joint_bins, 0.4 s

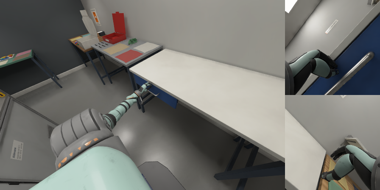R joints 69 77 -70 131 31 -79 116, 549 -220 954, 53 0 -85, 85 1 53, 52, tips 13 7 104, 17 71 105, 4 71 105. L joints 11 36 13 57 -16 46 27, 536 544 770, 90 1 -43, -43 0 -91, 3, tips 12 -31 104, 18 -47 105, 4 -47 105. Torso joints 202. Base. Head 50 40. Camera 137 66 1324, 37 59 -72, 75 -64 -13

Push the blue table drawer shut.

128 128 128 128 128 128 128 164 128 128 128 128 128 128 128 128 128 131 128 127 124 128 129 128 22 128 128 128 127 128 129 128 127 128 128 128 128 128 128 128
